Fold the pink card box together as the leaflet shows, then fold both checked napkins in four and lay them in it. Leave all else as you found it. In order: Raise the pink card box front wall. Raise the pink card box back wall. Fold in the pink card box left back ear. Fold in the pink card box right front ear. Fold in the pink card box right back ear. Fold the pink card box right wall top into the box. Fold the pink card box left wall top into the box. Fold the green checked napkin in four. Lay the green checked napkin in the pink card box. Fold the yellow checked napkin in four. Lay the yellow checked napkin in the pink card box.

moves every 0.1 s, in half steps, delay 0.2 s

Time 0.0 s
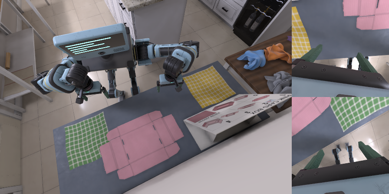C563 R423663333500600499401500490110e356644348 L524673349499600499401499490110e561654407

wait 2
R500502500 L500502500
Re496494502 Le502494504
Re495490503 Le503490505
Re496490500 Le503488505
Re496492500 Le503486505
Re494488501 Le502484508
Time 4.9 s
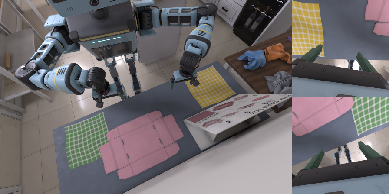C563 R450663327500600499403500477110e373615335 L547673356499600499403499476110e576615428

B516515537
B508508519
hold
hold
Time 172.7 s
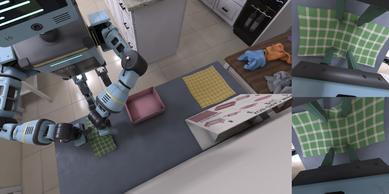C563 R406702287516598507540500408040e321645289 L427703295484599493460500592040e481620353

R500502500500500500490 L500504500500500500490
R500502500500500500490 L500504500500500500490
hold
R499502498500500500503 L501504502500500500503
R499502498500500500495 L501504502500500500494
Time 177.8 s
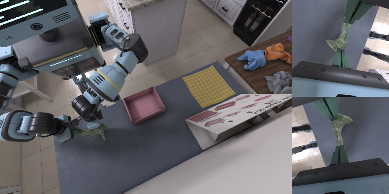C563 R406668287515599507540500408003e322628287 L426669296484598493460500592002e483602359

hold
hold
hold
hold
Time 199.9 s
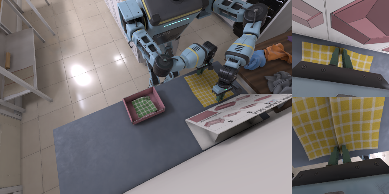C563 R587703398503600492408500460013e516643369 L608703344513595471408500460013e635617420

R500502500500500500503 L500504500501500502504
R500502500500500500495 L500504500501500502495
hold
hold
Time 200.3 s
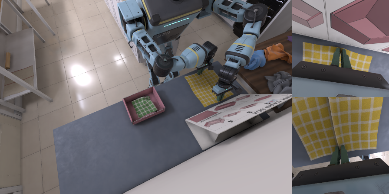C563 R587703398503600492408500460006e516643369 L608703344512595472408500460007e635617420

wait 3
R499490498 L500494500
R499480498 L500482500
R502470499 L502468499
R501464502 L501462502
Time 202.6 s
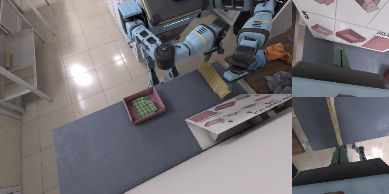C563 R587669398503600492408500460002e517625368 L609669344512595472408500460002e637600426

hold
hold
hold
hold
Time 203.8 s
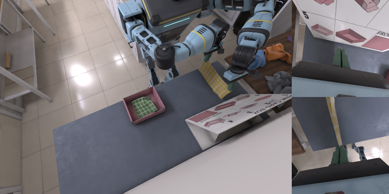C563 R587669398503600492408500460002e517625368 L609669344512595472408500460002e637600426

hold
hold
R492508497501500497500 L494508496501500497500
R486518494502500495500 L486518494502500495500
R482524491502500495500 L482524491502500495500e477504480
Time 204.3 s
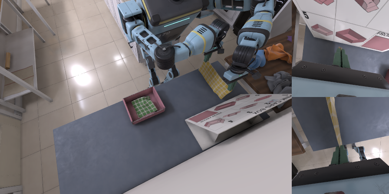C563 R587669398504600492408500460002e517625368 L609669344512595472408500460002e637600426

R480526492503502496500 L482526491502500495500e473504478
R479528493504500496500 L479526490502500495500
R476530492504500494500 L475530490503500492500
R472532489503500492500 L474532488503500492500
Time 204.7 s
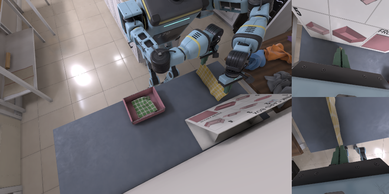C563 R583675396507600494408504460002e512629365 L605675342516595474408504460002e633601423

R471532487503500492500 L471532487503500492500
R471534487504500494500 L471532486503500492500
R470534488504500494500e452518484 L471534486503500492500
R467534487505500493500 L469534487501500493500
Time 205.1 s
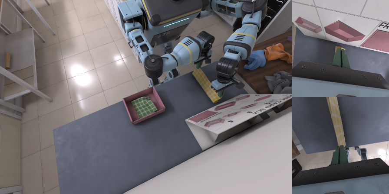C563 R577682394513599496409510460002e503635361 L599682340522595476409511460002e626605417

R467534487505500493500 L469532487501500493500
R467534487504500494500 L469532487503500492500
R467532487503500492500 L468534485503500492500
R469532487503500492500 L468532485503500492500e447526479
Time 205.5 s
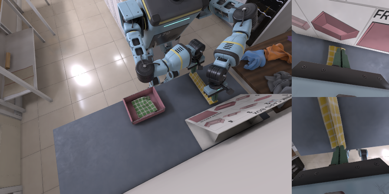C563 R570689391518598499409516461002e492640358 L592689337527594478410516461002e617610411

R469530487504500494500 L469530487504500494500
R470528488504500494500 L471526486502502495500
R472526489502500495500 L473524487502502495500e465542488
R475524490503500496500 L476524487502500495500e463542489
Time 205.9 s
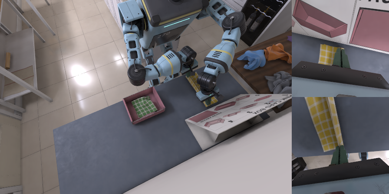C563 R563696388524597501411522461002e481646357 L585696334532593480411522461002e606617407

R478520491503500496514 L479522490502498495514e469538495
R481514494501500497508 L483514493501500497508
R490504494 L489504496
R496500497 L496500497e500512500
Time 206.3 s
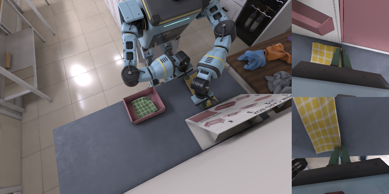C563 R558701386527596502411526461016e472649357 L580701331535592482411526461015e598625405

Le510524502
Le513530503
L500500500e513532505
Le511532504
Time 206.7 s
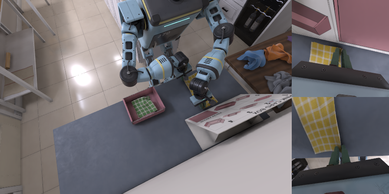C563 R557701385527596502411526461010e470649357 L579701331535592482411526462010e598629405

Le506532504
Le504532504
R497500499500500500508 L499500498499500498508e501530506
R492502497 L492502497e489520501
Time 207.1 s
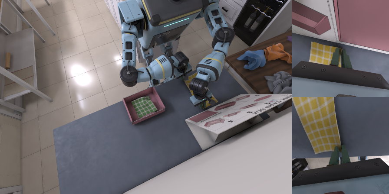C563 R557701385527596502411526462010e470649357 L579701331534592482411526462010e600636406

R486500494 L483500493
R478500491 L478500491
R475498490500500500508 L475498490500500500516
R477494489 L477494489
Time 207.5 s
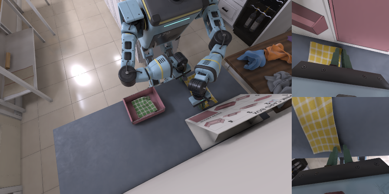C563 R555701384527596502411526462018e468649357 L577701330535592482411526462010e598640406

R481486489500500500514 L480486492500500500514
R488466495 L488464495
R496450500e496468493 L496450497
R500464500 L500464500
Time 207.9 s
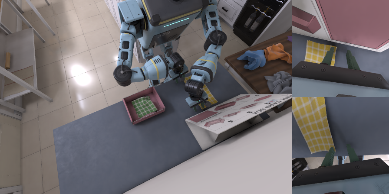C563 R550699382527596502411526462040e462647357 L572699328535592482411526462040e591640405

R502488499 L500488500
hold
hold
R496496497497486499500 L520496513501512502500
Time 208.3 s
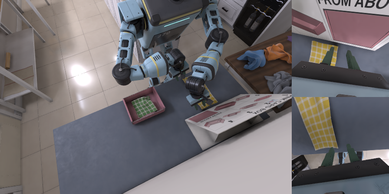C563 R550693382527596502411526461040e462643357 L572693328535592482411526462040e591636405

R495492494496474500500 L538490523504526504500
R497490490496470500500 L549488527505532506500
R498492487495468498500 L543490528505532506500
R499492485493468499500 L539494530504530504500e580490523
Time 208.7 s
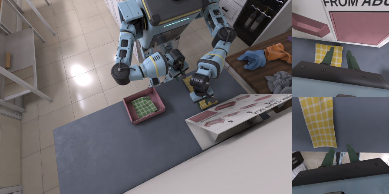C563 R549691381527596503417525450040e461642356 L577691331531593479407525474040e601636406

R501492484493470499500 L536494531506530504500
R503494483493470499500 L533494530506530504500
R505496482494470501500 L532494529504530504500
R508496480494470501500 L529496530505532506500
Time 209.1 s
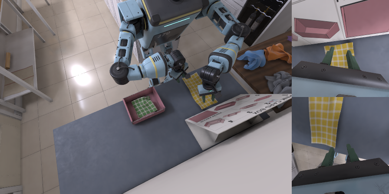C563 R549690378527596505432522431040e460640356 L586689337523594476403523497040e619634411

R511498481495470498500e508488498 L526498530507532505500
R511498481495468498500 L521500530506530504500
R512500479493468499500 L520500530504530504500
R514502479493470499500 L518502531505530506500
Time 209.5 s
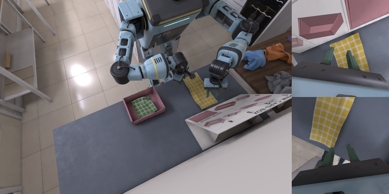C563 R551689374526596506450519416040e461639356 L592688344513596475404519522040e632634417

R516500479493470499500 L515502530505530506500
R519502479494470501500 L510504529506530504500
R519502479494470501500 L508504530506530504500
R519504479493470499500 L505506529504530504500
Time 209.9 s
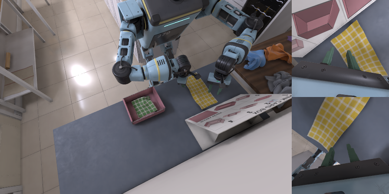C563 R554689369524597507471514405040e464638355 L595689351504597476411514544040e640635424

R522504480493468499500 L503506528504532504500
R524506481493468499500 L498508528504532504500e518500518
R527508482493470499500 L495510527504530504500
R525508483495470498500 L494510528507530505500
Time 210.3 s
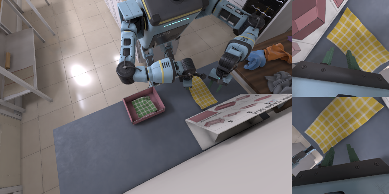C563 R558690365522597508492510401040e469638355 L596690356497598479422511562040e646636428

R526510485495470498500 L488510526507530505500
R529510486493470499500 L486510525504530504500
R530512489493470499500 L483512524504530504500
R531512491493470499500e537494502 L478514524504532504500
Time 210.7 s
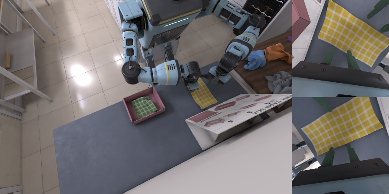C563 R565692361521597509518505402040e475639355 L594692363488598486441505580040e648637431

R528512493493472499500e535498503 L477514521504530504500
R517506494496482500500e521502503 L486508512504518503500
Re507500501
hold
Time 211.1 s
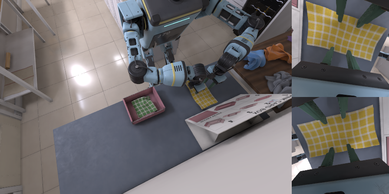C563 R571694359519598508539500408040e483639356 L590695367483598492460501592040e649640432

L500500500
R500502500 L500502500
R501512502 L499512503
R504522503 L500522504
R504528503 L500528504
